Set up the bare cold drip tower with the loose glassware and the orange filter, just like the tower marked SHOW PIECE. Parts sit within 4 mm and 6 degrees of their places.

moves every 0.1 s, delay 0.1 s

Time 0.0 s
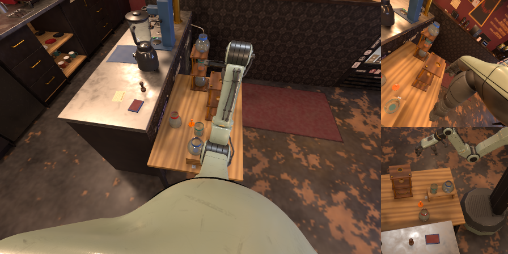C556 R542630396500600500530500596115t519487648i527625649m505626650r484626645e523638311

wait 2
Ri501500500m501500500r500488501
Ri502500500m502500500r500451492
Ri503500500m502500500r502430465
Rm502500500r503441438
Rr503474446
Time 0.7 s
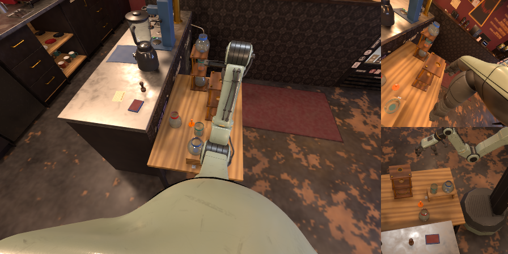C556 R542630396500600500530500595115t519487647i530625649m507626650r486553609e523638311

Rr501495471
Rr500500491
Ri500499500
R496506501t500504501i500494501m500496500
R489517502500501500500t500507501i500491501m500493500
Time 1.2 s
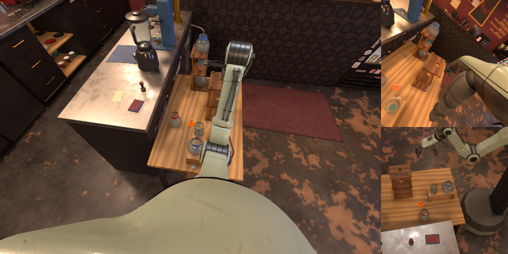C556 R541631396500600500530500595115t520488648i530622650m508625650r487548580e522638311

R482528504500502500500t500510501i500489500m500490500
R476536506500502500500t500510500i500490500m500490500
R473541507500503500500t500510500i500490500m500489500
R473543507500503500500t500510500i500490500m500489500
R474542507500503500500t500510500i500489500m500489500
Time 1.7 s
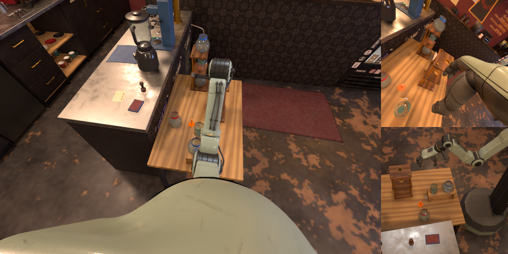C556 R529651399500600499534501594084t520504649i530605650m508608650r487548580e513647303

R474542508500503500500t500511500i500489500m500489500
R474543509501502500500t500511500i500489500m500489500
R475543511501502500500t500510500i500489500m500489500
R477542514500503500500t500510500i500489500m500489500
R479541517501503500500t500509500i500490500m500490500
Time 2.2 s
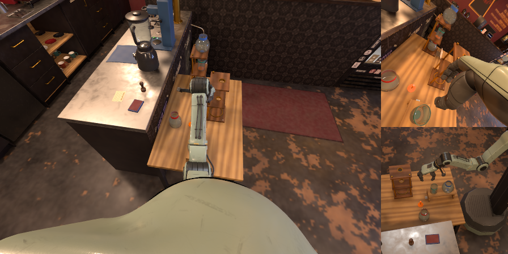C556 R515675405500600499539501592050t520520649i530587650m508590650r487548580e506651297

R480542519501503500500t500510500i500495500m500490500
R482542520501503500500t500510500i500495500m500495500
R484542521502502500500t500503500m500495500
R486544519502502500500t500504500
R488545516501503500500t500502499i500498499m500498499
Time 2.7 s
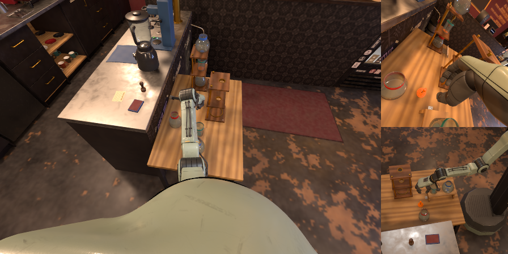C556 R505700416500600499544501590030t520530649i530579650m508580650r487548580e501648302

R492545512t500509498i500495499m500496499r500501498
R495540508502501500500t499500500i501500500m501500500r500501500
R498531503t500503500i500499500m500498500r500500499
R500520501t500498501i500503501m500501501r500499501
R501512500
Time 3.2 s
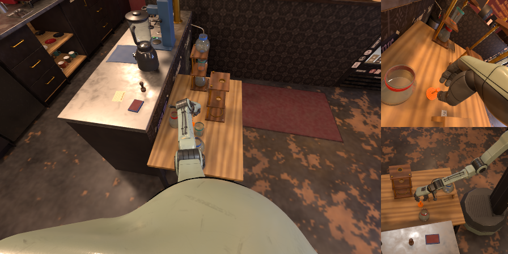C556 R502719420500600500546500589023t520535648i530577650m508577650r487548579e499644307

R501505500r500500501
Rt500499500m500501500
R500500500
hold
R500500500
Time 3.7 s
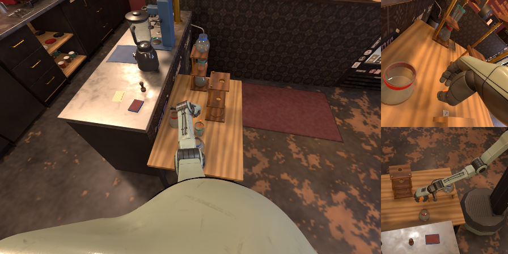C556 R503721420500600500546500589026t519534649i530579650m508579650r487548580e499644307

hold
hold
R507500499501506501500
R514500498502511502500
R518500497503514503500
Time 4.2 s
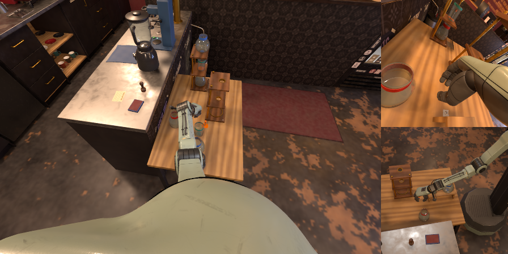C556 R506721419498600502553499585026t519534649i530579650m508579650r487548580e500644306

R520500497503516503500
R522500497503517503500
R521500497503517503500
R521500496503517503500
R520500497503517503500
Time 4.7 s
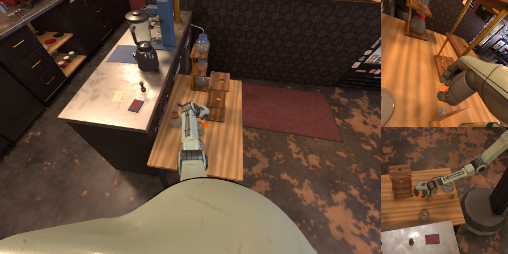C556 R517721418493599510577499563026t519534649i530579650m508579650r487548580e502645306

R518500497503515503500
R515499498503512502500
R510500498501508501500
R505500499500504501500
hold
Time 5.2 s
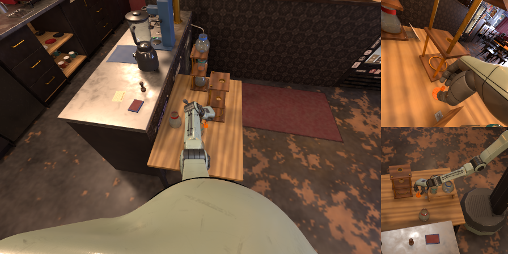C556 R524721417492598515588500547026t519534649i530579650m508579650r487548580e504644307

hold
hold
R503502499500503499500
R507504498500506499500t500501500i500497500m500498500
R507507499500506500500t500502500
R506509500500505500500t500505499i500496499m500497499r500500497
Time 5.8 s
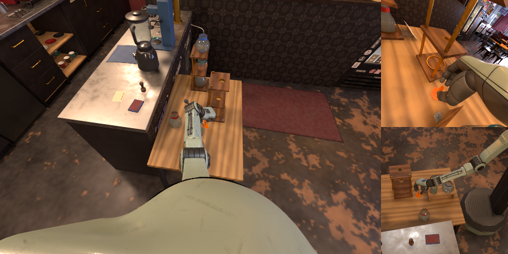C556 R526722416493599516591500542025t519534649i530577650m508578650r487548580e504642309

R503511501t500502500i500499500m500498500r500500501
R500511501t500502499i500498499m500498499r501500500
R499506501t500499500i500501500m500499500r500500501
hold
Rt500499501m500501501
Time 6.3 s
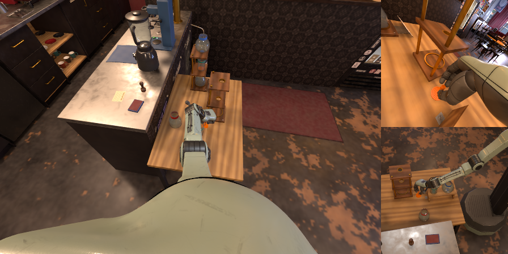C556 R527727417494599516592500539020t520537648i530576650m508575649r487548579e504639312

Ri500499500m500499500
Rt500503500i500495500m500495500
Rt500505500
Rt500505500i500495500m500495500
Rt500504500i500495500m500495500
Rt500504500i500495500m500495500
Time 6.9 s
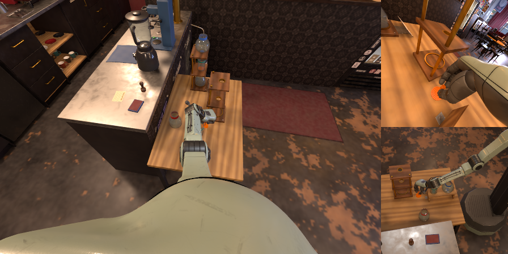C556 R527727417494599516592500539010t520541649i531570650m508570650r487548579e504639312

Rt500504500i500495500m500495500
Rt500499500i500494500m500500499
Rt500503499i500499499m500498499
Rt500506498i499499499r500500497
R500499500i499501499r500500496
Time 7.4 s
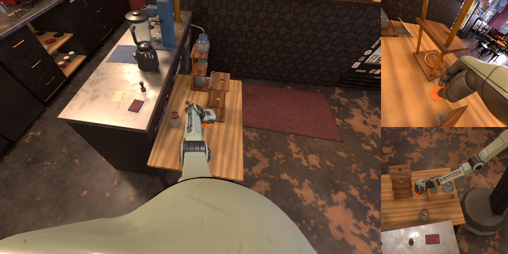C556 R527727417494599516592500539006t520542649i531566650m508567650r487548579e504639312

R500490500i500498499m500497499
R500481500i500497499r500501497
R500476499t500504499
R500476499
R500483500
